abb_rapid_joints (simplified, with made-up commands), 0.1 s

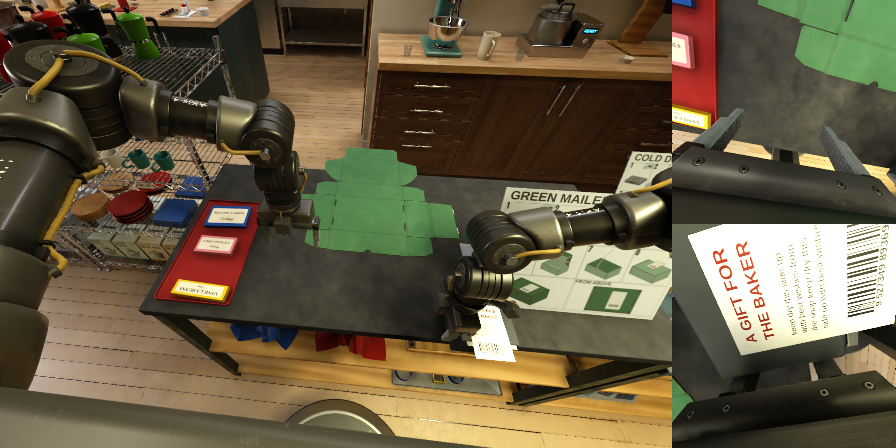R joints 86 32 -118 124 -66 -19 88, 379 -222 29, 0 0 -100, -100 -1 0, 60. L joints 100 20 -111 104 -71 4 -6, 499 150 138, 0 0 -100, 0 -100 0, 106. Torso joints 764. Base. Camera 126 9 655, 64 6 -76, 10 -100 0
T_ROB_R: MoveAbsJ [85.5,31.8,-117.7,124.0,-66.3,-19.3,88.3], v10, fine, tool0;
T_ROB_R: g_MoveTo 60.0;
T_ROB_L: MoveAbsJ [99.6,19.9,-111.2,104.4,-70.5,4.5,-6.4], v10, fine, tool0;
T_ROB_L: g_MoveTo 106.0;
Set_torso [763.7];
Set_base [0.0,0.0,0.0];

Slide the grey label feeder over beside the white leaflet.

T_ROB_R: MoveAbsJ [85.6,37.5,-118.2,124.3,-65.5,-19.6,82.9], v300, fine, tool0;
T_ROB_R: g_MoveTo 59.9;
T_ROB_L: MoveAbsJ [99.6,19.8,-111.2,104.3,-70.6,4.5,-6.3], v10, fine, tool0;
